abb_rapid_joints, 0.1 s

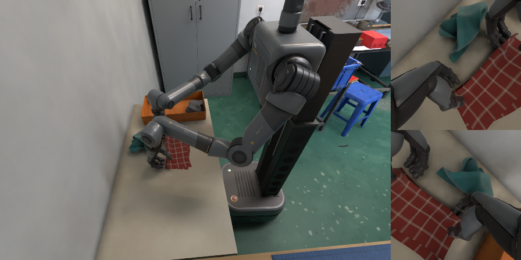R joints 41 13 -46 74 39 -86 39, 554 -3 30, -53 -2 -85, 83 20 -52, 34, tips 17 22 124, 26 72 125, 6 72 124, -15 72 121. L joints 25 16 -20 84 26 -96 24, 544 172 29, -55 -4 -84, -84 7 54, 34, tips 17 -22 123, 26 -72 124, 6 -74 125, -15 -72 121. Torso joints 712. Base. Camera 376 719 780, 2 -70 -71, -100 2 -4
T_ROB_R: MoveAbsJ [41.2,13.2,-45.9,74.1,38.9,-85.5,39.0], vmax, fine, tool0;
T_ROB_R: g_MoveTo 34.0;
T_ROB_R: Set_thumb [17.1,21.6,123.8];
T_ROB_R: Set_index [25.8,72.0,125.0];
T_ROB_R: Set_middle [5.6,72.2,124.1];
T_ROB_R: Set_ring [-14.8,71.5,121.2];
T_ROB_L: MoveAbsJ [24.5,16.3,-20.3,84.4,26.4,-95.6,23.8], vmax, fine, tool0;
T_ROB_L: g_MoveTo 34.3;
T_ROB_L: Set_thumb [17.0,-21.8,123.5];
T_ROB_L: Set_index [25.8,-71.5,124.3];
T_ROB_L: Set_middle [5.6,-73.8,124.8];
T_ROB_L: Set_ring [-14.8,-72.1,121.1];
Set_torso [712.3];
Set_base [0.0,0.0,0.0];

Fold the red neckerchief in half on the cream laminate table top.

T_ROB_R: MoveAbsJ [39.7,14.3,-46.7,76.9,35.9,-83.5,40.2], vmax, fine, tool0;
T_ROB_R: Set_thumb [17.1,21.1,123.8];
T_ROB_R: Set_index [25.5,72.7,125.0];
T_ROB_R: Set_middle [5.6,71.8,124.3];
T_ROB_R: Set_ring [-14.5,71.2,121.2];
T_ROB_L: MoveAbsJ [22.6,16.7,-20.9,87.0,24.2,-92.6,24.1], vmax, fine, tool0;
T_ROB_L: g_MoveTo 34.8;
T_ROB_L: Set_thumb [16.7,-21.2,123.6];
T_ROB_L: Set_index [25.8,-71.3,124.3];
T_ROB_L: Set_middle [5.6,-76.0,125.3];
T_ROB_L: Set_ring [-15.3,-71.5,120.5];
